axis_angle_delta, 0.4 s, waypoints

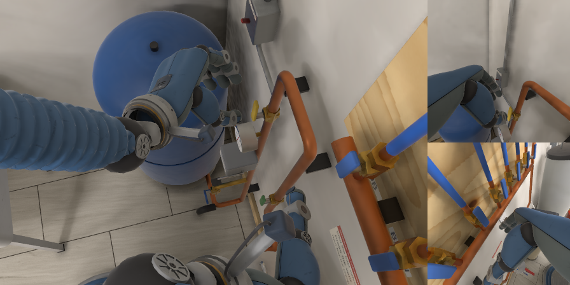R 539 -353 1469, 70 -8 -71, -40 -87 -30, 154, tips 26 -17 196, 37 167 199, 7 168 200, -22 168 194. L 755 -78 1285, 38 -44 -81, -82 -57 -7, 54, tips 27 -35 198, 37 -115 200, 7 -115 200, -22 -116 194. Camera 428 -232 2066, 27 16 -95, 51 -86 0

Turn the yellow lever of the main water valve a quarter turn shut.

right position: 0.1 0.0 0.0
left position: 2.7 -3.3 -3.7; rotation: -0.63 -0.78 0.01 0.2; gripper: 3.7; thumb: -0.1 -0.8 0.0; index: 0.0 1.2 0.0; middle: 0.0 0.8 0.0; ring: 0.0 0.8 0.0
